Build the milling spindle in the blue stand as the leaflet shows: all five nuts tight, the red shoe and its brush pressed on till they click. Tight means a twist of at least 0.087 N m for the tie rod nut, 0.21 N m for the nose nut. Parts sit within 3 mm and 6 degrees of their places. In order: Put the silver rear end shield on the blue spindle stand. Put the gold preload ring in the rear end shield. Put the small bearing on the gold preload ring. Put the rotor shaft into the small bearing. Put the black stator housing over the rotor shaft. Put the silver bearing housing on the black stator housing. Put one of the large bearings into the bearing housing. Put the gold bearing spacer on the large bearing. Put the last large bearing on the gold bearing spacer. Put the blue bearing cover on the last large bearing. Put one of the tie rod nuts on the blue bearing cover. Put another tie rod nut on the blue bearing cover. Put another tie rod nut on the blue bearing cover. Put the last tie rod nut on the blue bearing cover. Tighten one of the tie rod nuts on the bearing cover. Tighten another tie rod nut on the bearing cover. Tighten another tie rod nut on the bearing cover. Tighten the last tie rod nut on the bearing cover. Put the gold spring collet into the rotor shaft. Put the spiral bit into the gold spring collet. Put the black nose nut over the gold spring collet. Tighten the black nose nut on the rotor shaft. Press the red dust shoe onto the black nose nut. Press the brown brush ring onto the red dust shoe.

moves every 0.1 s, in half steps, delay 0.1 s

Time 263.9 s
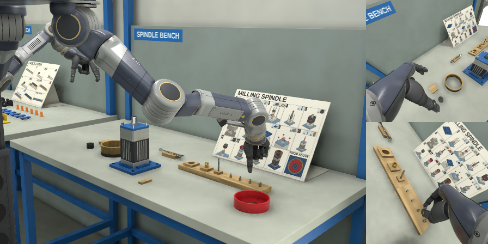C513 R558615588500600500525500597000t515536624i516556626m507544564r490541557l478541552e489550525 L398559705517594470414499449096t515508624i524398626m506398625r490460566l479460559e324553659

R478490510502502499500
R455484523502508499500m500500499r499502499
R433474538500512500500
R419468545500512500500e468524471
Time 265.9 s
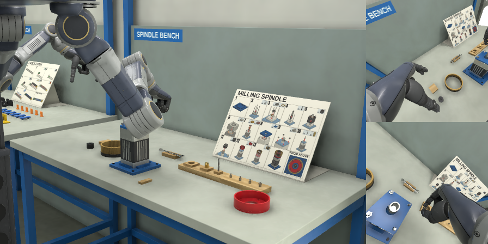C513 R473584637500600500567500574000t515536624i516556626m507545563r490543556l478542551e475564548 L398559705517594470414499449096t515508624i524398626m506398625r490460566l479460559e324553659

R461504521500506500500
R483524506
R495520498501500502500
hold
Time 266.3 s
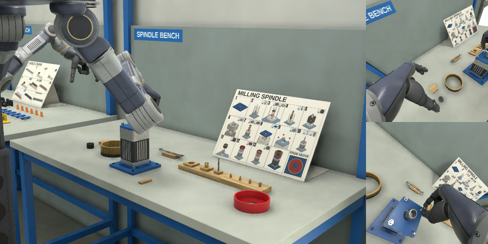C513 R468587641500600500570500572000t515536624i516556626m507545563r490543556l478542551e473565552 L398559705517594470414500449096t515508624i524398626m506398625r490460566l479460559e324553659

hold
hold
hold
hold
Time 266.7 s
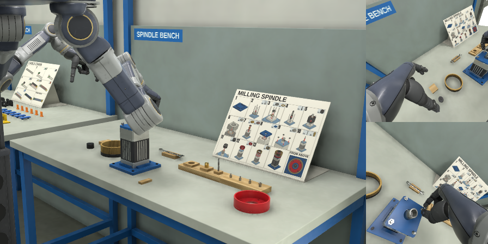C513 R468587641500600500570500572000t515536624i516556626m507545563r490543556l478542551e473565552 L398559705517594470414500449096t515508624i524398626m506398625r490460566l479460559e324553659

R501498497
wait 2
R500500496503500497500
R500502494507500495500
R500502494507500495500
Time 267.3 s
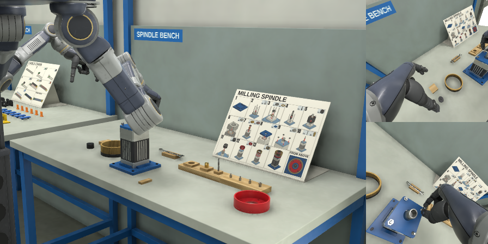C513 R468587641501600501569498572000t515536624i516556626m507545563r490543556l478542551e472566550 L398559705517594470414500449096t515508624i524398626m506398625r490460566l479460559e324553659

R500500494505500496500
hold
R499500496502502499500
hold
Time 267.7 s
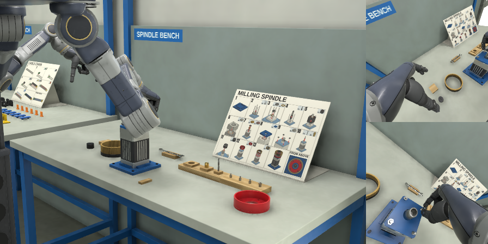C513 R468587640503600504570495572000t515536624i516556626m507545563r490543556l478542551e471566549 L398559705517594470414500449096t515508624i524398626m506398625r490460566l479460559e324553659

R501500497500500500500
hold
hold
hold
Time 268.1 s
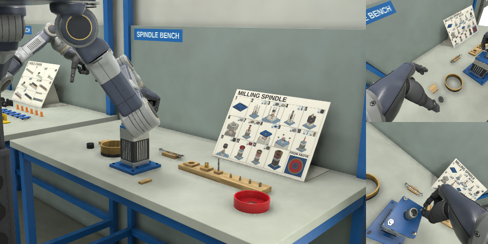C513 R468587640503600504570495571000t515536624i516556626m507545563r490543556l478542551e471566549 L398559705517594470414500449096t515508624i524398626m506398625r490460566l479460559e324553659

hold
R499504496
R499510496
R501512497
R501510497
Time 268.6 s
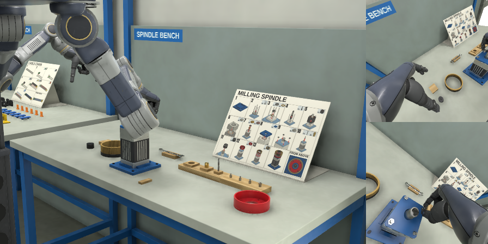C513 R468589640503600504570495571000t515536624i516556626m507545563r490543556l478542551e471567548 L398559705517594470414500449096t515508624i524398626m506398625r490460566l479460559e324553659

hold
hold
Rt500506498i501492497
Rt500502499i500497499
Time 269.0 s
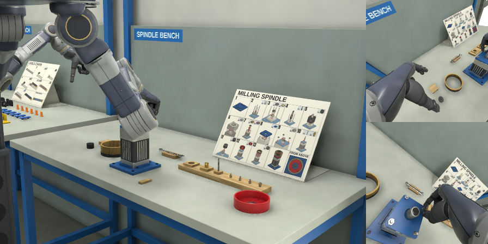C513 R468590640503600504570494571000t516536624i516556626m507545563r490543556l478542551e470567548 L398559705517594470414500449096t515508624i524398626m506398625r490460566l479460559e324553659

Rt500499500i500501500
Rt500498500i500502500
Rt500497500i499503500
Rt500495500i499504500
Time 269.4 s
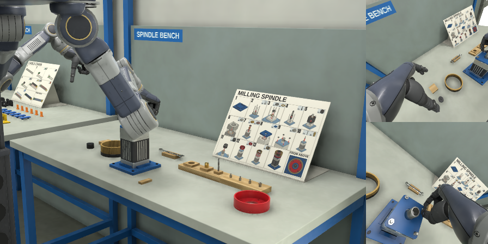C513 R468590640503600504570495571003t515534624i516558626m507545563r490543556l478542551e470567548 L398559705517594470414500449096t515508624i524398626m506398625r490460566l479460559e324553659

Rt500492501i499508500m500498503r500498504l500499504
Rt500491501m500499507r500499504l500499503
Rt500491501i500504500m500499505r500498507l501498506
Rm500500503l500500503
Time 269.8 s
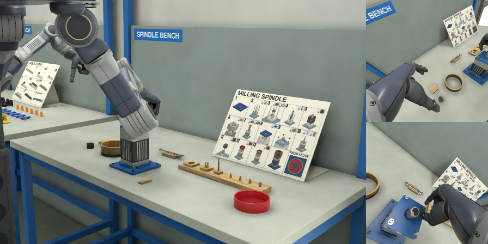C513 R469590640503600504570494571012t515527624i515566626m507543568r490541560l478540554e470567548 L398559705517594470414500449096t515508624i524398626m506398625r490460566l479460559e324553659

Rt499494501m499500502r500500504l500500503
Rr500500502l500500502
Rm500500502r500500502
Rm500500502
Rm500500502r500500502l501500501
R499498496t500498500m500500502
R499476496m500500502
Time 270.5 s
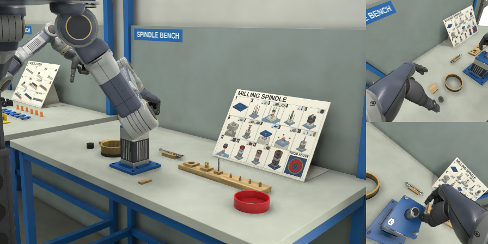C513 R468589640503600504570495571015t515524625i515566626m506543572r490541566l478540558e470567548 L398559705517594470414500449096t515508624i524398626m506398625r490460566l479460559e324553659

R504452494t499500500m500500502l500499501e523482517
R531456480t500505500m500501502
R557480464
R575508450
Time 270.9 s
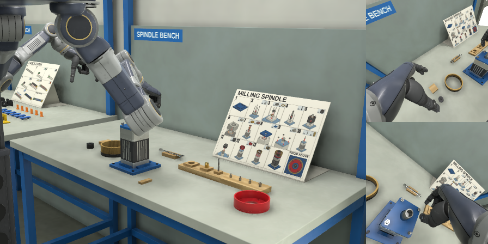C513 R471582639504600504570494571016t515524625i515566626m506543574r490541566l478539559e474565549 L398559705517594470414500449096t515508624i524398626m506398625r490460566l479460559e324553659

R584526445498500501500t500502500e489512430
R588532444e486508433
R589534446498500501500e483506438
R589536446e483504444
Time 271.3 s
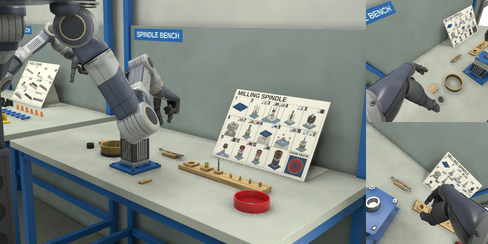C513 R489587628503600504570495571012t515528625i515565626m506544574r490541566l478539560e471567534 L398559705517594470414500449096t515508624i524398626m506398625r490460566l479460559e324553659

R588534444e486500452
R588532444500500500500e493496460
R588534444498500501500e500492466
R588534444e506488470
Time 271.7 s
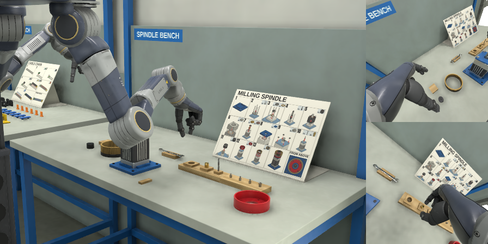C513 R508594616502600503570497572012t515528625i515565626m506544574r490541566l478539560e468568523 L398559705517594470414500449096t515508624i524398626m506398625r490460566l479460559e324553659

R588534444e512486474
R589534446500500500500
R587534446
R586532444498500501500
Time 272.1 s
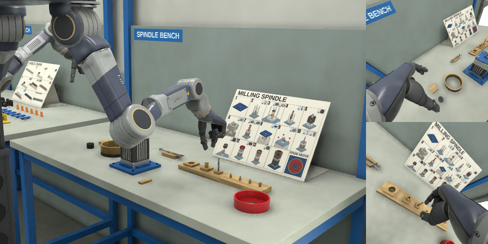C513 R527602604501600502570498572012t515528625i515565626m506544574r490541566l478539560e470565517 L398559705517594470414500449096t515508624i524398626m506398625r490460566l479460559e324553659

R586532444
R587534446e535470496
R587534446500500500500
R582532446
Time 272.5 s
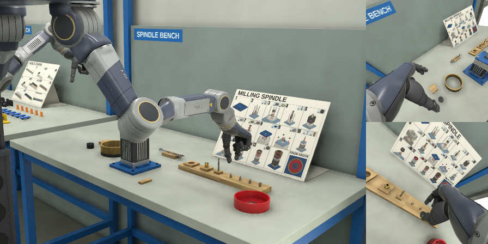C513 R549611591500600501569499572012t515528625i515565626m506544574r490541566l478539560e478558516 L398559705517594470414500449096t515508624i524398626m506398625r490460566l479460559e324553659

R574528453500500500500
R561522462
R541516472
R520508484
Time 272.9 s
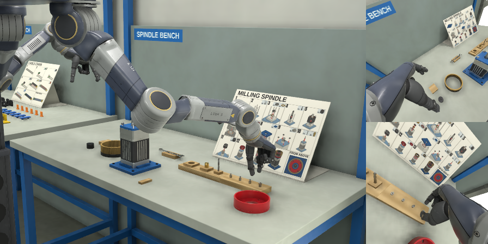C513 R564617582500600500569500572012t515528625i515565626m506544574r490541566l478539560e484554519 L398559705517594470414499449096t515508624i524398626m506398625r490460566l479460559e324553659

hold
hold
hold
hold
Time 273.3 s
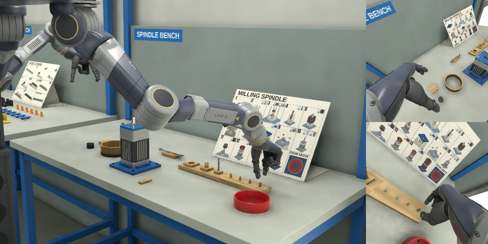C513 R566617581500600500569500572012t515528625i515565626m506544574r490541566l478539560e485553520 L398559705517594470414500449096t515508624i524398626m506398625r490460566l479460559e324553659

hold
R497500499
R496500500
hold
hold
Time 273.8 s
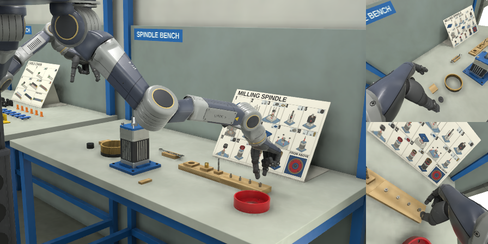C513 R566618581500600500569500572012t515528625i515565626m506544574r490541566l478539560e484554520 L398559705517594470414499449096t515508624i524398626m506398625r490460566l479460559e324553659

hold
R499500498498492501500
R497500499498484501500
R497500499500476500500
R497502499500470500500
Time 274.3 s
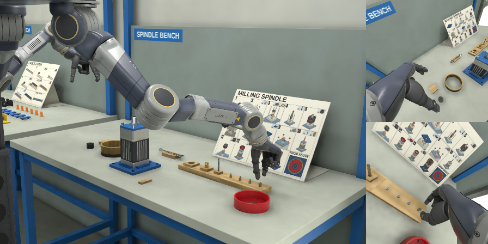C513 R566618581500600499563501577012t515528625i515565626m506544574r490541566l478539560e486552521 L398559705517594470414500449096t515508624i524398626m506398625r490460566l479460559e324553659

R499502498500468500500
R497502499500466500500
R496504500500466500500
R497504499500468500500
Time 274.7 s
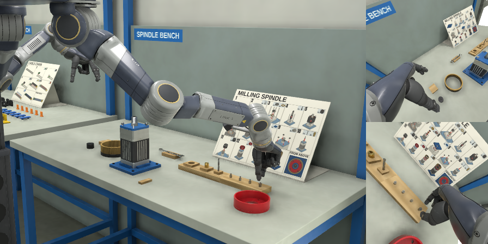C513 R565619581500600499542501591012t515528625i515565626m506544574r490541566l478539560e490550526 L398559705517594470414500449096t515508624i524398626m506398625r490460566l479460559e324553659

R499510498500474500500
R497518499500480500500
R496524500500488500500
R497522499
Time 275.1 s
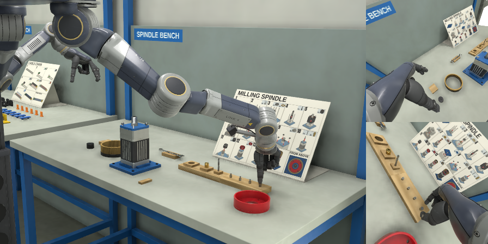C513 R565622581500600499525501597012t515528625i515565626m506544574r490541566l478539560e493546533 L398559705517594470414500449096t515508624i524398626m506398625r490460566l479460559e324553659

R497514499
hold
hold
Rt500505500i500494500
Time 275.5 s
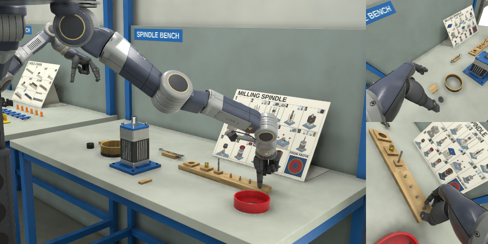C513 R565625581500600499525501597012t515528625i515565626m506544574r490541566l478539560e494546536 L398559705517594470414500449096t515508624i524398626m506398625r490460566l479460559e324553659

hold
Rt500505500i500493500
Rt500505500i501493500
Rt500505500i501493500
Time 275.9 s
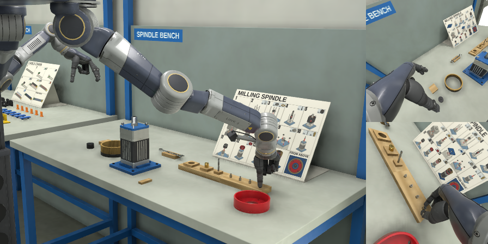C513 R565625581500600499525501597004t515533625i516559626m506544574r490541566l478539560e494546536 L398559705517594470414500449096t515508624i524398626m506398625r490460566l479460559e324553659

Rt500505500i501493499
Rt500503499
Rt501507497i502491496m500500498r500500498l501501498
Rt501511496i502488495m500500497r500500497
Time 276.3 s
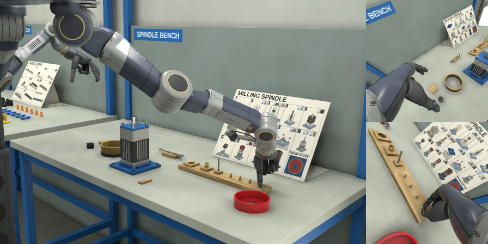C513 R565625581500600499525501597000t515535625i516556626m506544574r490541566l479539559e494546536 L398559705517594470414499449096t515508624i524398626m506398625r490460566l479460559e324553659

Rm500500497l501501497
Rm500500497r500500497
Rm500500497r500500497l500500498
Rm500500497l500500498
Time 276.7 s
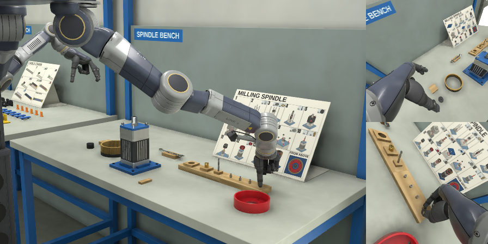C513 R565625581500600499525501597000t515536624i516556626m506544570r490541562l479540556e494546536 L398559705517594470414499449096t515508624i524398626m506398625r490460566l479460559e324553659

R497496497m500500497r500500497l500500498
R499478496
R499460498t502510497m500500497r500501497l500501498
R497454499e497496465
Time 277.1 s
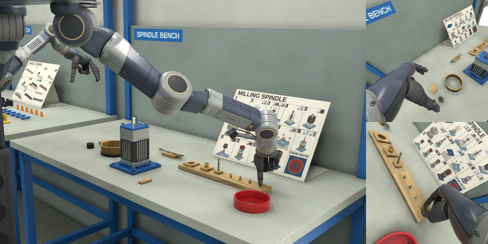C513 R566622581500600499525501597000t515535624i516555626m507544567r490541560l479540554e493546534 L398559705517594470414499449096t515508624i524398626m506398625r490460566l479460559e324553659

R496458500
R496474500m500500497r500501498l500501498
R497490499
hold
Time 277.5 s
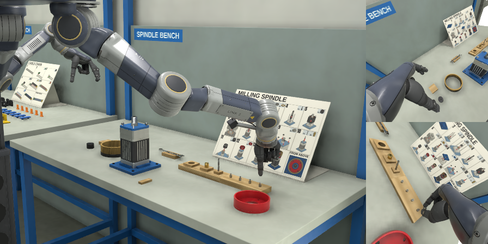C513 R565615581500600499525501597000t515535624i516555626m507544564r490542557l478542552e493546527 L398559705517594470414500449096t515508624i524398626m506398625r490460566l479460559e324553659

Rm500501499r500501499
hold
hold
R497496499
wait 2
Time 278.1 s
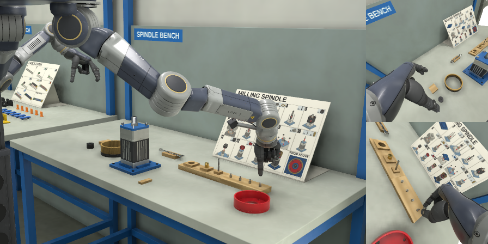C513 R565615581500600499525501597000t515535624i516555626m507545563r490543556l478542551e493546527 L398559705517594470414500449096t515508624i524398626m506398625r490460566l479460559e324553659

hold
R476492509500504500500
R450484521500506500500
R426476530500510500500
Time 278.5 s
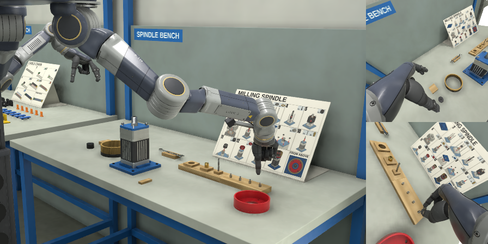C513 R562614583500600499526501596000t515535624i516555626m507545563r490543556l478542551e491547525 L398559705517594470414499449096t515508624i524398626m506398625r490460566l479460559e324553659

R411470536500512500500
R402470541502512499500e450534459
R404470545502512499500
R404470545501514502500
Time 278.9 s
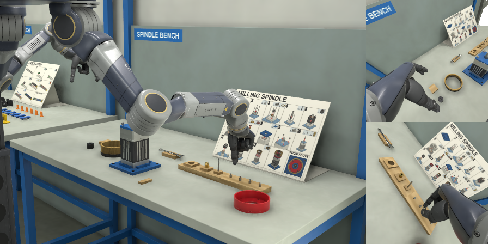C513 R541608592501600499536500593000t515535624i516555626m507545563r490543556l478542551e478557513 L398559705517594470414500449096t515508624i524398626m506398625r490460566l479460559e324553659

R403470543501514502500
R403470543501512502500
R405468542500512500500e469524507
R404470540500514500500e471522513
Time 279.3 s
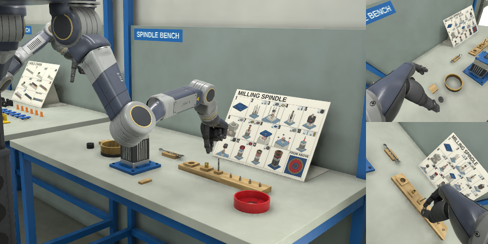C513 R520601602501600500545500589000t515535624i516555626m507545563r490543556l478542551e469564513 L398559705517594470414499449096t515508624i524398626m506398625r490460566l479460559e324553659

R404472540501514502500
R404472540499514503500
R404470540498512501500
R404470540500512500500
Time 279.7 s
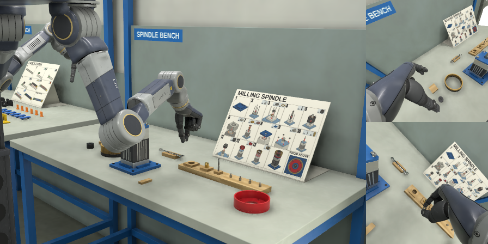C513 R502596610500600499553500585000t515535624i516555626m507545563r490543556l478542551e463568517 L398559705517594470414500449096t515508624i524398626m506398625r490460566l479460559e324553659

R404472540500512500500e493514543
R404472540500514500500e505508547
R406470540500514500500
R406470540501512502500
